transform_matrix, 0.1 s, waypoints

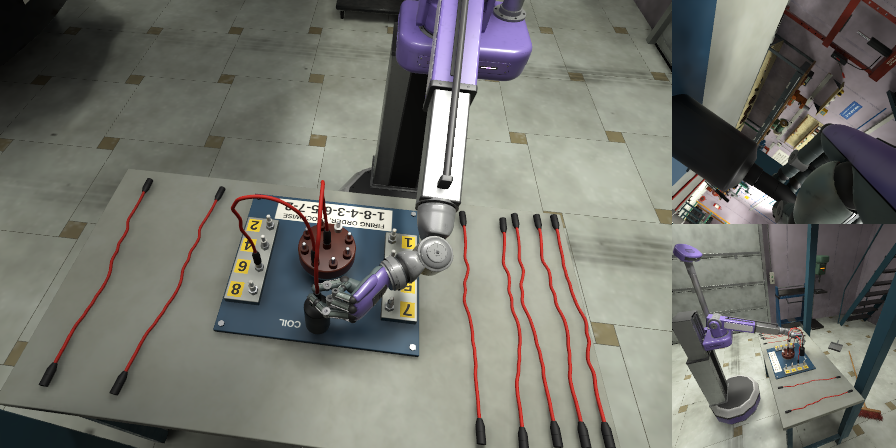R 804 -242 137, -10 -99 -12, 99 -10 -2, 6, tips 8 37 121, 23 60 122, 6 57 124, -8 29 65, -17 31 57. Base. Camera 1114 -183 823, -57 -5 -82, -12 99 2
matrix: -0.005 0.995 -0.103 0.804 0.126 -0.101 -0.987 -0.242 -0.992 -0.018 -0.125 0.137; gripper: 0.006; thumb: 0.008 0.037 0.121; index: 0.023 0.060 0.122; middle: 0.006 0.057 0.124; ring: -0.008 0.029 0.065; little: -0.017 0.031 0.057
base: 0.000 0.000 0.000

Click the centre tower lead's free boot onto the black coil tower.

matrix: -0.017 0.995 -0.101 0.804 0.127 -0.098 -0.987 -0.236 -0.992 -0.030 -0.124 0.144; thumb: 0.007 0.038 0.120; index: 0.023 0.061 0.122; ring: -0.008 0.029 0.064; little: -0.018 0.031 0.057
base: 0.000 0.000 -0.001
